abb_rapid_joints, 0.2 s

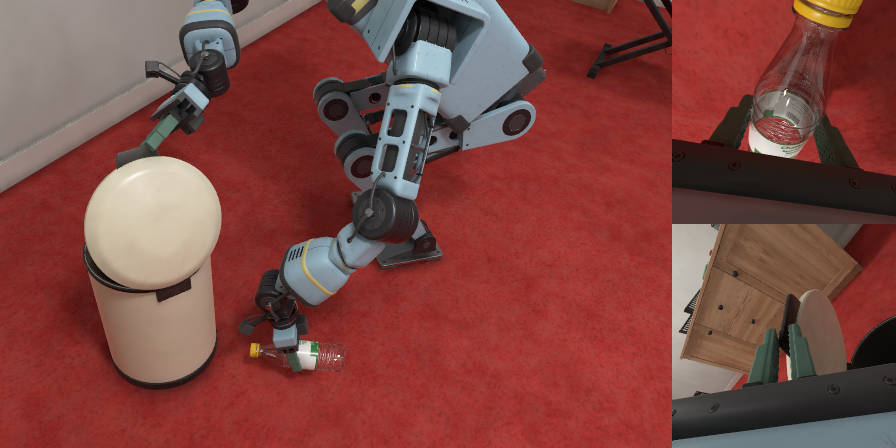R joints 126 -11 -97 70 0 -29 -49, 657 304 594, 59 79 -19, 49 -53 -69, 12. L joints 67 42 -65 61 53 -60 10, 396 430 68, -25 14 -96, -24 -97 -8, 62. Torso joints 15. Camera 615 1215 1246, -24 -69 -68, -96 25 9
T_ROB_R: MoveAbsJ [126.2,-11.4,-96.7,70.1,-0.4,-29.4,-49.1], vmax, fine, tool0;
T_ROB_R: g_MoveTo 12.5;
T_ROB_L: MoveAbsJ [66.8,42.0,-65.0,60.8,52.7,-60.3,10.3], vmax, fine, tool0;
T_ROB_L: g_MoveTo 62.3;
Set_torso [14.9];

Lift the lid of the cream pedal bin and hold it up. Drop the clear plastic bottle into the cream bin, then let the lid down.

T_ROB_R: MoveAbsJ [125.3,-11.5,-96.0,69.6,-1.7,-28.5,-48.6], vmax, fine, tool0;
T_ROB_R: g_MoveTo 10.4;
T_ROB_L: MoveAbsJ [63.8,50.3,-63.1,77.5,50.9,-59.0,20.1], vmax, fine, tool0;
T_ROB_L: g_MoveTo 60.4;
